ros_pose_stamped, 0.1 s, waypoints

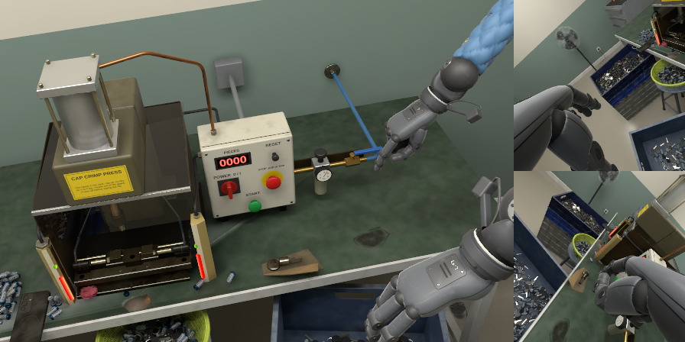R 337 -491 319, -1 -4 -100, 100 0 -1, 0, tips 35 77 94, 30 110 121, 6 40 65, -13 37 59. L 525 -5 476, 0 0 -100, -100 0 0, 96, tips 17 13 122, 29 -106 123, 6 -107 125, -18 -107 121. Camera 757 366 1113, -8 -75 -66, -98 17 -8
right_pose: {position: {x: 0.3374, y: -0.4909, z: 0.3190}, orientation: {x: 0.708, y: 0.706, z: -0.017, w: 0.011}}
right_gripper: {position: 0.0000}
right_thumb: {thumb_x: 0.0352, thumb_y: 0.0770, thumb_z: 0.0942}
right_index: {index_x: 0.0295, index_y: 0.1100, index_z: 0.1208}
right_middle: {middle_x: 0.0056, middle_y: 0.0404, middle_z: 0.0647}
right_ring: {ring_x: -0.0130, ring_y: 0.0374, ring_z: 0.0593}
left_pose: {position: {x: 0.5253, y: -0.0051, z: 0.4757}, orientation: {x: -0.707, y: 0.707, z: 0.001, w: 0.000}}
left_gripper: {position: 0.0960}
left_thumb: {thumb_x: 0.0169, thumb_y: 0.0126, thumb_z: 0.1220}
left_index: {index_x: 0.0291, index_y: -0.1060, index_z: 0.1235}
left_middle: {middle_x: 0.0056, middle_y: -0.1069, middle_z: 0.1246}
left_ring: {ring_x: -0.0180, ring_y: -0.1070, ring_z: 0.1210}

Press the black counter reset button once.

right_pose: {position: {x: 0.4160, y: -0.5050, z: 0.2590}, orientation: {x: 0.713, y: 0.681, z: -0.117, w: 0.122}}
right_thumb: {thumb_x: 0.0353, thumb_y: 0.0771, thumb_z: 0.0947}
right_index: {index_x: 0.0292, index_y: 0.1095, index_z: 0.1209}
right_middle: {middle_x: 0.0056, middle_y: 0.0404, middle_z: 0.0656}
right_ring: {ring_x: -0.0132, ring_y: 0.0377, ring_z: 0.0598}
left_pose: {position: {x: 0.5266, y: -0.0047, z: 0.4757}, orientation: {x: -0.708, y: 0.707, z: 0.001, w: 0.000}}
